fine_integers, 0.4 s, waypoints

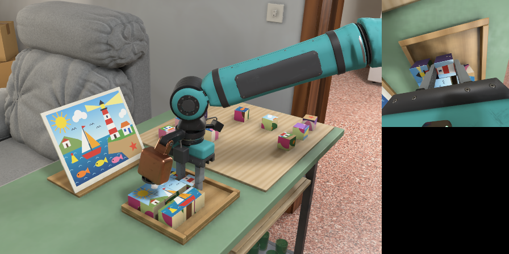R 628 356 40, 0 0 -100, -100 -1 0, 43. Camera 114 1014 577, 56 -72 -42, -79 -62 1
62846,35587,3954,22246,-22125,19,4294

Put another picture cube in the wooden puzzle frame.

62771,35354,8175,22215,-22154,23,4294
